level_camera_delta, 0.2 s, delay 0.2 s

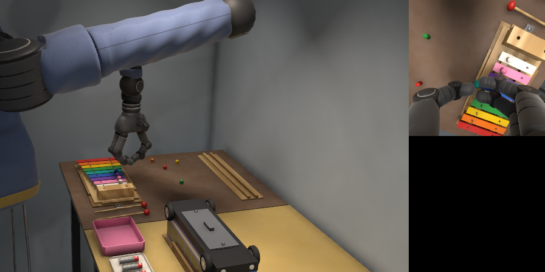R -209 644 1677, 0 100 -1, -75 0 -66, 3, tips 0 -14 158, 15 13 160, -15 9 158. Base. Camera 719, 2 31 95, 100 -6 0

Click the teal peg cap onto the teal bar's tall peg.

R443505525500500501497t500502499i500498499m500501500 B500500500
